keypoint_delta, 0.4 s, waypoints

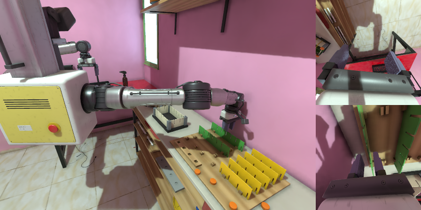R 389 462 707, 0 100 0, -91 0 -41, 26. L -470 220 1011, 0 100 0, -100 0 0, 94. Base. Camera 557, 0 41 91, 100 1 0

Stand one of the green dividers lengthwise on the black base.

R498538500500500499500500500
